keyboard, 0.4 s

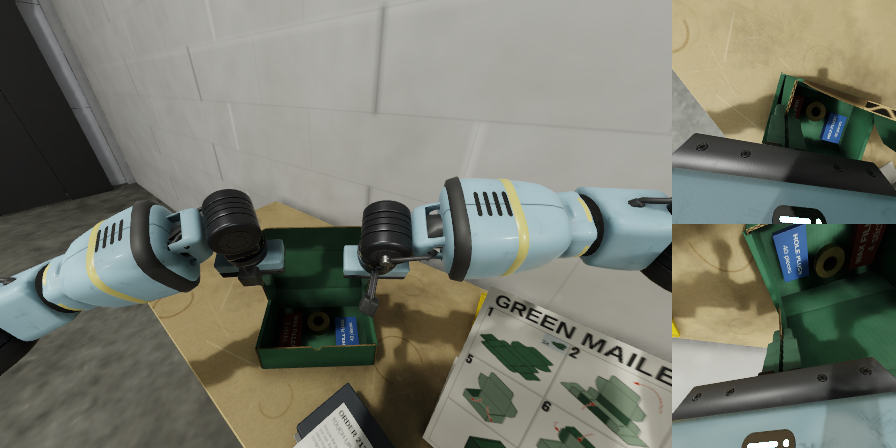R 69 360 367, 0 88 48, -100 -1 2, 2. L -154 356 363, -3 92 40, 99 -1 10, 2. Base. Camera 1325, 0 52 86, 100 0 0

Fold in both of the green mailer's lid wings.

R> d2 f38 s34 i22 j1 x2 L> f38 s34 i22 j1 x2
